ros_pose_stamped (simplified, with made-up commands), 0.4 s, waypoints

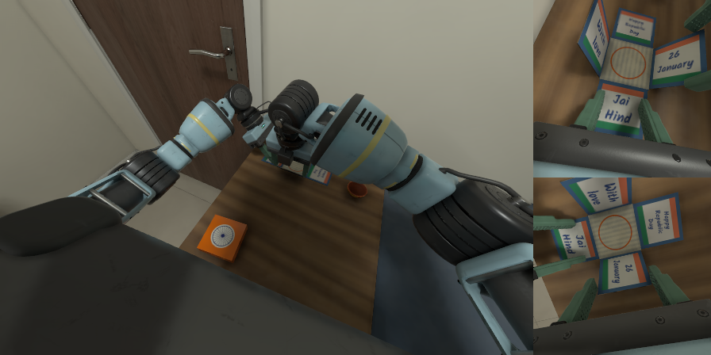R 540 83 66, 20 -3 -98, -11 -99 0, 76. L 619 149 17, -7 -64 -76, -99 11 -1, 50. Base. Camera 207 27 448, 57 22 -80, 36 -93 0
right_pose: {position: {x: 0.5397, y: 0.0827, z: 0.0657}, orientation: {x: 0.993, y: -0.056, z: 0.102, w: 0.007}}
right_gripper: {position: 0.0765}
left_pose: {position: {x: 0.6189, y: 0.1486, z: 0.0170}, orientation: {x: 0.626, y: -0.699, z: 0.232, w: 0.254}}
left_gripper: {position: 0.0501}
base: {forward: 0.0000, left: 0.0000, turn_left: 0.000}

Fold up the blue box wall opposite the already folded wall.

right_pose: {position: {x: 0.5399, y: 0.0829, z: 0.0658}, orientation: {x: 0.993, y: -0.057, z: 0.108, w: 0.006}}
right_gripper: {position: 0.0896}
left_pose: {position: {x: 0.6189, y: 0.1486, z: 0.0151}, orientation: {x: 0.627, y: -0.700, z: 0.232, w: 0.253}}
base: {forward: -0.0001, left: 0.0002, turn_left: 0.000}
